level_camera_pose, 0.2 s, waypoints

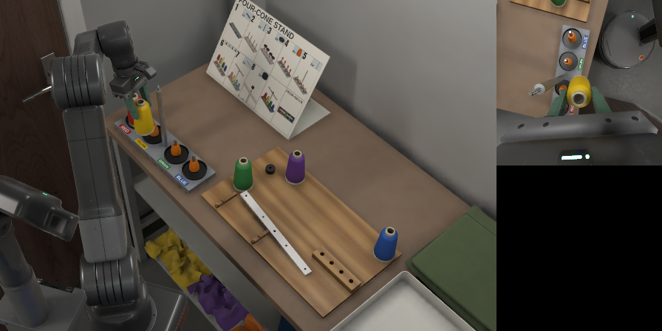R -273 1271 1284, 17 98 -11, -51 0 -86, 45. Base. Camera 1469, 1 76 65, 100 -1 0
R432818571517598489449500414045 B500500500

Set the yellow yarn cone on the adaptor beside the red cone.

R433819583516598489443500418039
